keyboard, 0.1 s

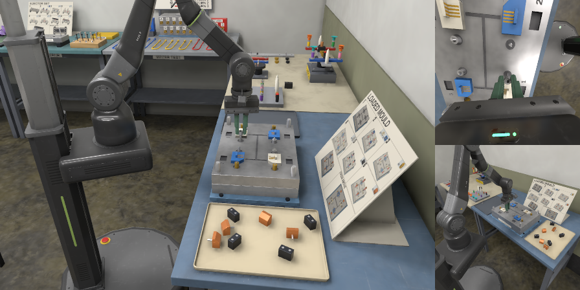R 70 561 1099, 0 100 0, -100 0 -4, 14. Base. Camera 687, -1 49 87, 100 2 0

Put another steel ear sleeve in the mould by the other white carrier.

> x14
